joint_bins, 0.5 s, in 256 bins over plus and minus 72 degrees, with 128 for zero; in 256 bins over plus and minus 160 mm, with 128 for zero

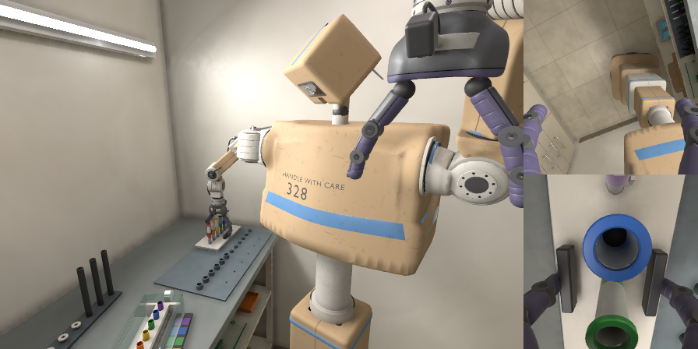R joints 97 133 -137 67 -48 10 -81, -141 -670 43, 0 -1 -100, -36 93 -1, 93, tips 0 -55 146, 0 54 147. L joints 166 6 -146 83 -85 78 -142, 326 244 569, 0 0 -100, 0 -100 0, 126, tips 0 75 146, 0 -74 147. Torso joints 664. Base. Camera 644 296 646, -73 -64 -25, -65 76 -1

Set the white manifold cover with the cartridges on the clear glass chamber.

103 134 153 149 120 130 136 158 128 129 127 128 128 127 128 128 128 128 128 128 128 255 128 128 128 128 128 128 128 128 128 128
